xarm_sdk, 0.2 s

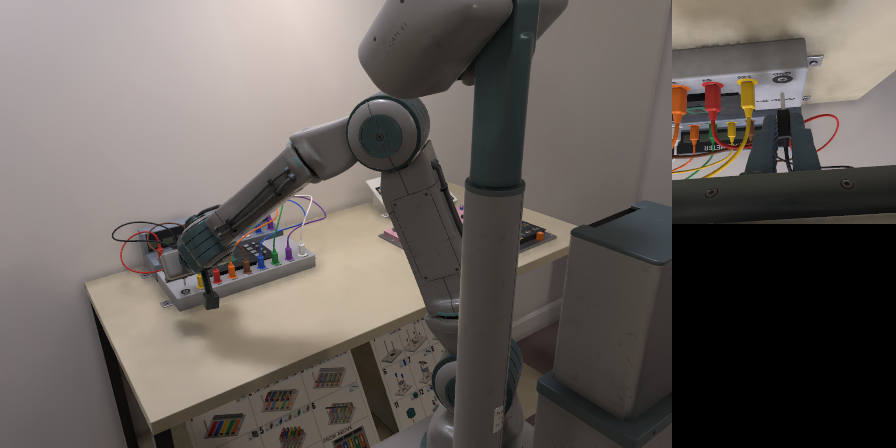R 581 266 82, 81 0 -59, 0 100 0, 11. Base. Camera -393 517 570, 78 -49 -39, -55 -84 -5
arm.set_servo_cartesian([581.3, 265.6, 82.4, -179.9, 54.0, -180.0])
arm.set_gripper_position(84)
base.move(0.0, 0.0, 0.0)

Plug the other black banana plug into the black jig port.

arm.set_servo_cartesian([580.3, 266.8, 73.0, -179.9, 53.9, -179.9])
arm.set_gripper_position(0)
